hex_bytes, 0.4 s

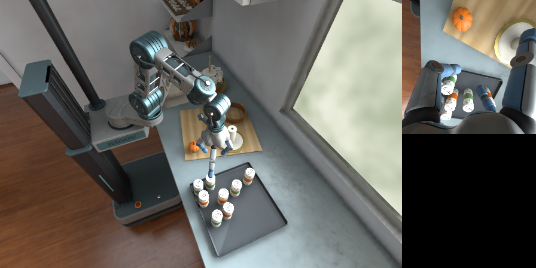R 45 718 484, 0 100 1, 99 0 -15, 54, tips 0 -36 157, 124 0 138, 0 37 158, -124 0 138. Base. Camera 1683, -1 78 63, 100 2 0

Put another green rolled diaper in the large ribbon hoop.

3FC8098527FA7EE8B2A9F800800800800800800800800800800800800800800800
